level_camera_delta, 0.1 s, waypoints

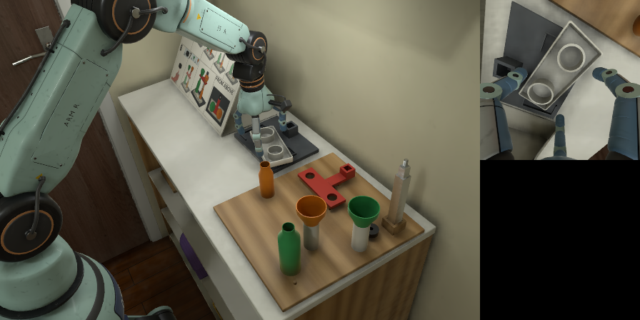R -16 655 863, 6 100 -1, -91 5 -41, 113, tips 0 -65 146, 56 32 147, -56 32 147. Base. Camera 714, -7 65 76, 99 11 0

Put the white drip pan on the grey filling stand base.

R504500494498512505501t500500500i501500500m499500500 B500500500
